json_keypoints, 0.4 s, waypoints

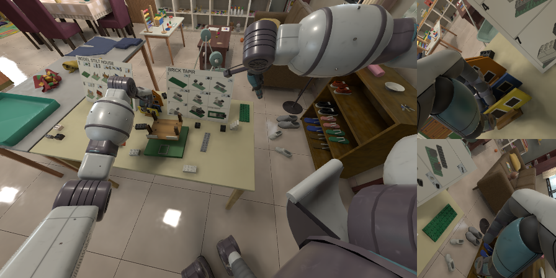R 519 -476 284, -25 -35 -91, 82 -57 0, 14, tips 22 34 153, 23 82 155, 9 54 92. L 930 -34 75, 17 19 -97, -73 69 0, 14, tips 21 -41 153, 33 -75 154, 9 -75 154. Base. Head -30 55. Camera 188 -36 651, 50 -29 -82, -50 -87 0
{"right": {"points": [548.9, -434.4, 392.6, 505.5, -466.2, 284.0, 533.3, -485.7, 283.9], "thumb": [21.7, 33.8, 153.0], "index": [23.1, 82.2, 154.9], "middle": [8.9, 54.3, 92.3]}, "left": {"points": [909.6, -56.4, 190.8, 918.0, -22.1, 74.8, 942.6, -45.3, 74.7], "thumb": [20.9, -40.7, 152.9], "index": [33.5, -74.8, 154.4], "middle": [9.1, -75.0, 154.4]}, "base": [0.0, 0.0, 0.000], "head": [-0.525, 0.959]}

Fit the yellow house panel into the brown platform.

{"right": {"points": [548.8, -434.3, 392.8, 505.4, -466.2, 284.2, 533.2, -485.6, 284.1], "thumb": [21.7, 33.9, 153.0], "index": [23.1, 82.0, 154.9], "middle": [8.9, 54.4, 92.5]}, "left": {"points": [908.0, -54.4, 182.1, 918.8, -22.3, 66.1, 938.8, -41.1, 66.0], "thumb": [20.9, -44.7, 152.9], "index": [33.5, -70.8, 154.4], "middle": [9.2, -70.0, 154.4]}, "base": [0.0, 0.1, 0.000]}
